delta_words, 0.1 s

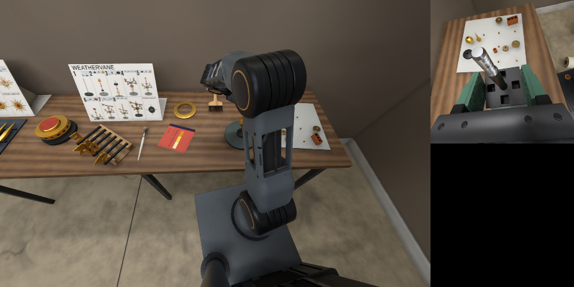R 147 450 507, 85 53 3, 4 0 -100, 56. Base. Camera 717, 0 84 54, 100 0 0

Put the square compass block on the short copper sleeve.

R down 40 near 1 tipaway 0 close 10
